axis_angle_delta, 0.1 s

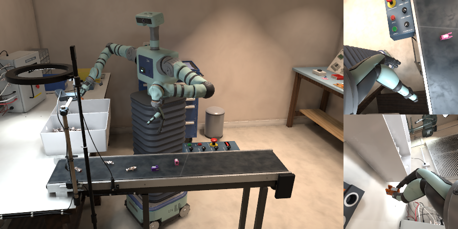R 414 -367 1045, 43 -26 -87, 71 69 15, 6, tips 13 26 105, 14 50 106, 5 38 53. L 318 485 1094, 67 12 -73, 73 4 68, 81, tips 13 10 103, 18 -89 104, 3 -89 105. Base. Camera 1045 1649 1754, -54 -74 -39, -81 59 1

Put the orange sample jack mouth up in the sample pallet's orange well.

right position: -4.8 1.0 -2.8; rotation: -0.62 0.23 0.75 15.4; gripper: 0.0; thumb: 0.2 1.5 -0.5; index: 0.2 -1.5 -0.6; middle: 0.0 0.0 0.0
left position: 0.0 0.0 0.0; thumb: 0.0 0.0 0.0; index: 0.0 0.0 0.0; middle: 0.0 0.0 0.0
base: 0.0 0.0 0.0
